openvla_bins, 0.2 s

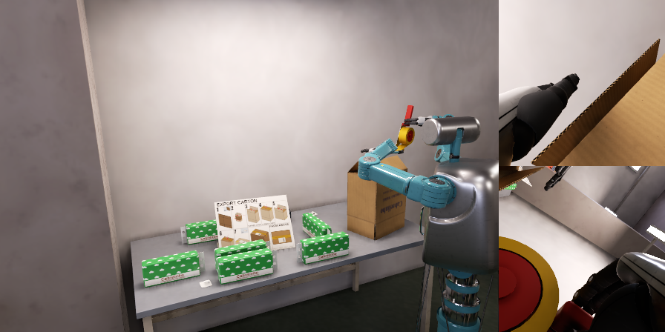R 1001 -275 2129, -62 -5 78, -78 -9 -62, 16, tips 15 29 124, 23 60 125, 6 60 125. L 704 -10 1916, 4 78 63, 26 60 -76, 30, tips 55 -104 74, 27 -144 97, 4 -153 102. Base. Camera 1607, -5 -98 -21

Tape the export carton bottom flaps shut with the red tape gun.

131 135 132 123 127 134 4 128 128 128 128 128 128 128 128 128 128 131 128 128 128 128 80 128 128 128 128 128 128 128 128 128 128 128 128
